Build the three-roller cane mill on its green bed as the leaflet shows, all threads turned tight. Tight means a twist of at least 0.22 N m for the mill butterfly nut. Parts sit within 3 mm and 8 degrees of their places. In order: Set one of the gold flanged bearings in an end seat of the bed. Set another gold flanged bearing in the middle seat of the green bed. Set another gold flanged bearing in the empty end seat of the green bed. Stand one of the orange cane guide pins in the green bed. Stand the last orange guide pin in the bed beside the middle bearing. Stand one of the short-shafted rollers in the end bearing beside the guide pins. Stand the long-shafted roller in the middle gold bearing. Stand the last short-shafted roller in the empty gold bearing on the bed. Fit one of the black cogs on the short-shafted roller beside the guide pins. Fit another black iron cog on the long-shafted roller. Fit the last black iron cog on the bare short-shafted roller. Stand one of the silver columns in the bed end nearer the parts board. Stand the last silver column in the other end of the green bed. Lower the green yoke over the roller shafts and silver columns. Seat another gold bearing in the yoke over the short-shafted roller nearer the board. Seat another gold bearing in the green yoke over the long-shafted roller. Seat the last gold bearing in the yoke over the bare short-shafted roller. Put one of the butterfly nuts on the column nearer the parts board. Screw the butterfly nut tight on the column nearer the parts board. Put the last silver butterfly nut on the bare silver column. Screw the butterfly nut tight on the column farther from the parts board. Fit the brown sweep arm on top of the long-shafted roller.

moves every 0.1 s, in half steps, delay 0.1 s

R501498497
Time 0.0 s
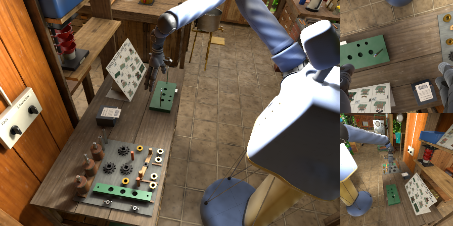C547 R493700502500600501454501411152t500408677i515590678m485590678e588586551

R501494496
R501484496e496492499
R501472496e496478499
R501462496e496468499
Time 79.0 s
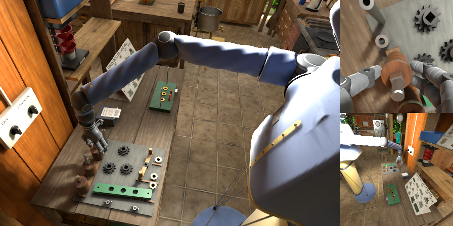C547 R417753414501600499585499447051t500462677i515535678m485536678e505624462

R502498496t500529490i500479494m500477494
Rt500529490i500478494m500476494
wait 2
R502482496
R502464496
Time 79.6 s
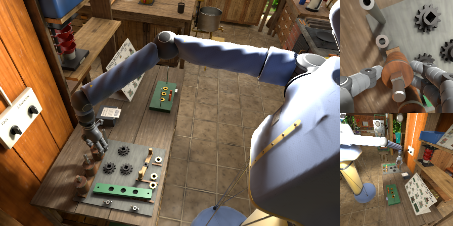C547 R417753414501600499585499447048t500465676i515534678m485536678e505624462

R502436499
R502412499
R502398499
R502392503502498499500
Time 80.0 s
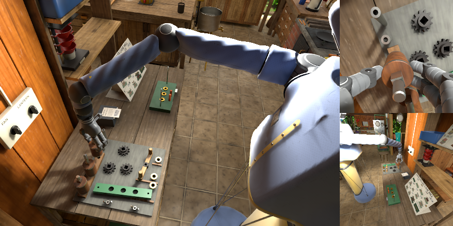C547 R417739414501600499585499447048t500465676i515534678m485536678e506616465

R513402525500496497500
R524418551499496498500e522436538
R533444577500496500500e531436551
R538464591500496500500e536454558
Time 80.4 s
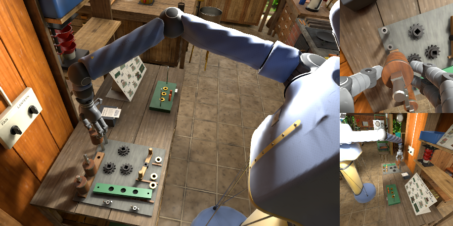C547 R421720422501600499586499449048t500465676i515534678m485536678e510603472

R541484596499496498500e538482564
R538490595499496498500e541492564
R539496597499494498500e542496563
R540498594e544498562
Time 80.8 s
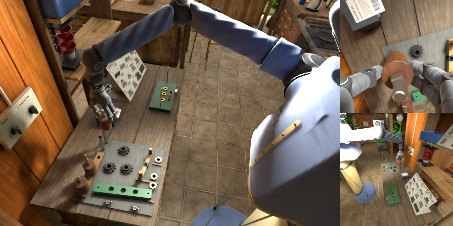C547 R429718443501600499588499452048t500465676i515534678m485536678e520595487

R540498594502496499500
R541500596502496499500
R541498593500496500500
R544498594500496500500
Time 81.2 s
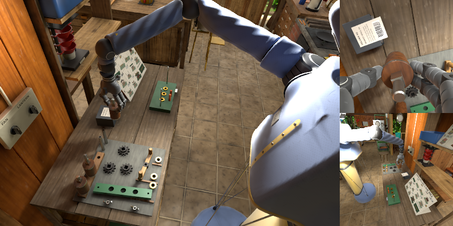C547 R437719465502600499589498455048t500465676i515534678m485536678e530594501

R547500594500496500500
R548500591500496500500
R551498589500496500500
R555498588502496499500
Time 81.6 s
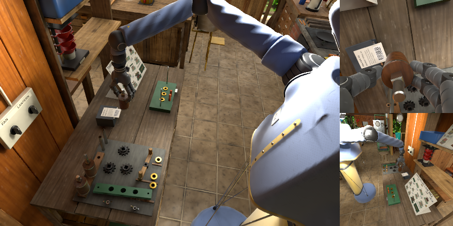C547 R447720486501600498591498458048t500465676i515534678m485536678e543594514

R560498585502496499500
R562498581500494500500
R567498580
R569498576500496500500
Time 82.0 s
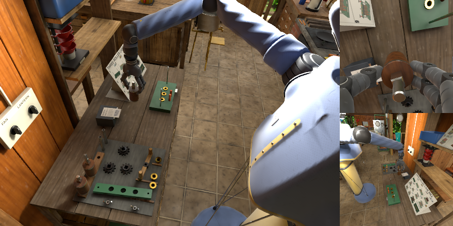C547 R460721505501600498592498462048t500465676i515534678m485536678e557594526

R575500572500496500500e568502540
R580500568502496499500e572502540
R584502563502496499500e574506538
R586506556500496500500e578512538
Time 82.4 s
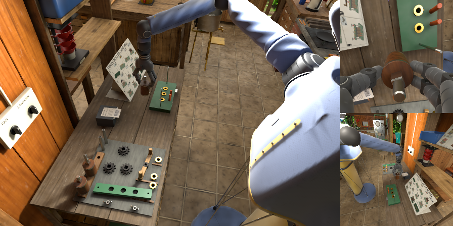C547 R477722521501600499593498464048t500465676i515534678m485536678e574595536

R589514550500496500500e579516535
R591522546499496498500e572518530
R581536535499496498500e566532527
R568548527500496500500
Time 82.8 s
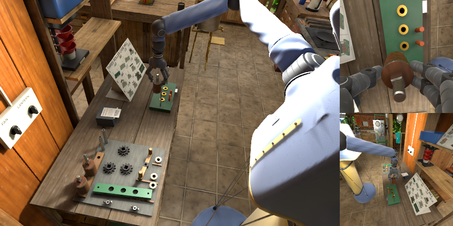C547 R496728532501600498595498468048t500465676i515534678m485536678e593597544

R545552515502496499500
R523548505e506538505
R506534498e503542505
R503522498500500500500
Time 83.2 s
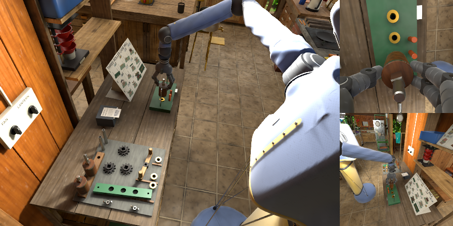C547 R504740536502600498595498470048t500465676i515534678m485536678e600605547

R502506496
hold
hold
hold
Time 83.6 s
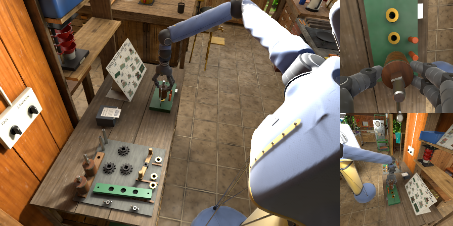C547 R504742536502600498595498470048t500465676i515534678m485536678e601608548

hold
R500498500
R498502501
R497504500499498498500
R499504498
